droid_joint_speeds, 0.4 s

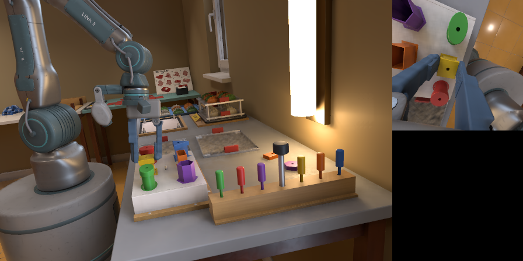R joints 34 -3 139 -14 48 -105, 247 -199 101, -15 -12 -98, -98 16 13, 38. Torso joints 106. Base. Camera 197 -886 336, 28 92 -26, 94 -32 -11

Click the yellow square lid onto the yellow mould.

[-0.01, -0.03, -0.02, 0.00, 0.05, 0.00, 0.60, 0.000, 0.000, 0.000, 0.000]
